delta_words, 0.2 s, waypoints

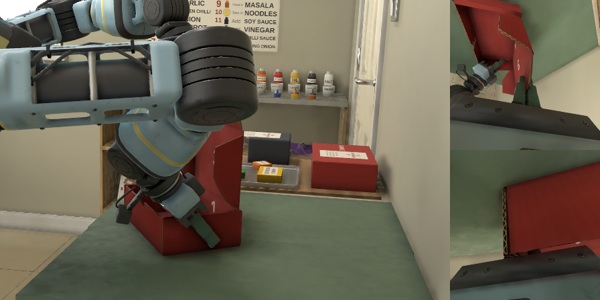R -14 369 1027, 57 77 27, -43 0 91, 9. L -32 162 1197, 40 85 -33, 88 -26 41, 2. Base. Camera 1192, 1 20 98, 100 -4 0

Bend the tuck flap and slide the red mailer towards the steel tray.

R right 2 down 9 near 1 tipaway 1 tipright 2 close 2 L left 1 down 9 near 3 tipaway 7 tipright 15 close 2 B500500500
